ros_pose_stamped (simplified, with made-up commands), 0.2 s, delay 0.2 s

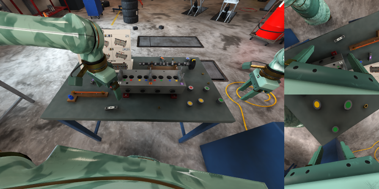R 501 -458 143, -1 0 -100, 97 -26 -1, 56. L 362 188 219, 1 -1 -100, 47 88 0, 110. Base. Camera 134 11 530, 59 9 -80, 15 -99 0
right_pose: {position: {x: 0.5006, y: -0.4582, z: 0.1433}, orientation: {x: -0.794, y: -0.608, z: 0.004, w: 0.005}}
right_gripper: {position: 0.0564}
left_pose: {position: {x: 0.3624, y: 0.1879, z: 0.2191}, orientation: {x: 0.240, y: 0.971, z: -0.002, w: 0.004}}
left_gripper: {position: 0.1100}
base: {forward: 0.0000, left: 0.0000, turn_left: 0.000}

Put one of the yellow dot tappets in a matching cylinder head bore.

right_pose: {position: {x: 0.5050, y: -0.3710, z: 0.0928}, orientation: {x: -0.721, y: -0.693, z: 0.000, w: 0.006}}
left_pose: {position: {x: 0.3265, y: 0.2787, z: 0.2170}, orientation: {x: 0.440, y: 0.898, z: 0.002, w: 0.003}}
